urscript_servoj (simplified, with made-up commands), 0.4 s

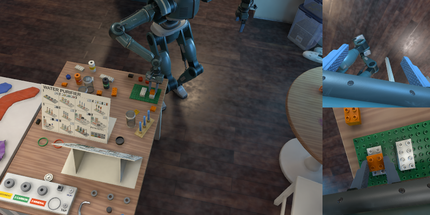R joints 68 90 -99 119 -130 64 94, 346 -469 50, 22 -29 -93, -78 -63 1, 31. L joints 72 68 -57 127 95 -107 -66, 347 278 242, 0 0 -100, 83 -57 0, 110. Torso joints 376. Base. Camera 1324 -1220 1567, -45 38 -81, 61 79 4
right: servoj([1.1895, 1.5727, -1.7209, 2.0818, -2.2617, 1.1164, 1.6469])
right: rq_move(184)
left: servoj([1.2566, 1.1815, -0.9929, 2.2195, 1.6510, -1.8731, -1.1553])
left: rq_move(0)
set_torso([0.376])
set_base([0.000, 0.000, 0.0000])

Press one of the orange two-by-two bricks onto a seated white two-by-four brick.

right: servoj([1.1752, 1.5610, -1.7316, 2.0543, -2.2511, 1.0836, 1.6405])
right: rq_move(255)
left: servoj([1.2600, 1.1737, -0.9939, 2.2152, 1.6512, -1.8787, -1.1517])
